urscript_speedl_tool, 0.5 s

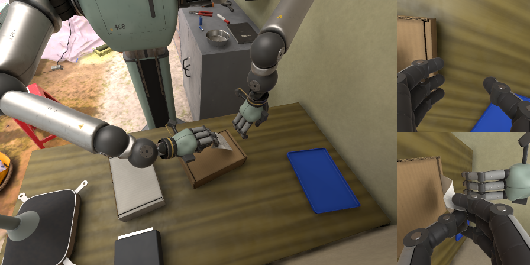R 56 498 314, 82 38 43, 34 -92 18, 0, tips 0 -7 143, 23 -5 143, 0 6 147, -23 -1 144. L 206 536 395, 13 99 3, 88 -13 46, 50, tips 0 35 145, 23 -33 147, 0 -33 147, -23 -33 147. Base. Camera 674, 2 82 57, 100 -2 0

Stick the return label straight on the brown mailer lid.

speedl(in_tool([0.000, -0.080, 0.000, 0.08, 0.02, -0.03]), a=5) # right
rq_move(255) # right
set_thumb([0.000, 0.000, 0.000]) # right
set_index([0.000, 0.000, 0.000]) # right
set_middle([0.000, 0.000, 0.000]) # right
set_ring([0.000, 0.000, 0.000]) # right
speedl(in_tool([0.000, -0.127, 0.029, 0.00, 0.00, 0.00]), a=5) # left
rq_move(153) # left
set_thumb([0.000, 0.000, 0.000]) # left
set_index([0.000, 0.000, 0.000]) # left
set_middle([0.000, 0.000, 0.000]) # left
set_ring([0.000, 0.000, 0.000]) # left
set_base([0.000, 0.000, 0.000])
